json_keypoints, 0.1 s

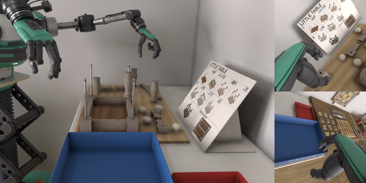R 539 -439 306, -1 0 -100, 94 -34 -1, 60, tips 15 9 124, 23 84 126, 6 84 125, -10 40 66, -22 39 60. L 679 237 271, -3 -16 -99, -100 8 2, 54, tips 15 -12 124, 23 -81 125, 6 -81 125, -10 -40 66, -22 -39 60. Base. Camera 951 -1060 459, -23 93 -27, 97 25 4
{"right": {"points": [539.4, -439.3, 425.6, 500.9, -425.2, 305.8, 576.4, -452.7, 305.3], "thumb": [15.2, 8.8, 124.2], "index": [23.3, 83.9, 125.7], "middle": [6.0, 84.5, 125.2], "ring": [-9.7, 40.2, 65.6], "little": [-21.7, 39.1, 60.0]}, "left": {"points": [683.5, 256.7, 389.6, 642.5, 240.0, 272.1, 716.5, 234.0, 270.6], "thumb": [15.1, -11.9, 124.4], "index": [23.4, -81.1, 125.3], "middle": [5.9, -81.3, 125.1], "ring": [-9.6, -40.2, 66.0], "little": [-21.5, -39.2, 59.6]}, "base": [0.0, 0.0, 0.000]}

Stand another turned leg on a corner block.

{"right": {"points": [539.6, -439.1, 425.6, 501.0, -425.1, 305.8, 576.6, -452.6, 305.3], "thumb": [15.1, 8.8, 124.2], "index": [23.3, 83.8, 125.8], "middle": [6.0, 85.0, 125.4], "ring": [-9.7, 40.3, 65.5], "little": [-21.6, 39.1, 60.1]}, "left": {"points": [698.0, 289.0, 347.9, 658.2, 265.6, 231.0, 733.0, 261.7, 230.3], "thumb": [15.2, -11.4, 124.3], "index": [22.9, -81.4, 125.3], "middle": [6.0, -81.3, 125.1], "ring": [-9.7, -39.6, 66.0], "little": [-20.5, -39.3, 59.6]}, "base": [0.0, 0.1, 0.000]}
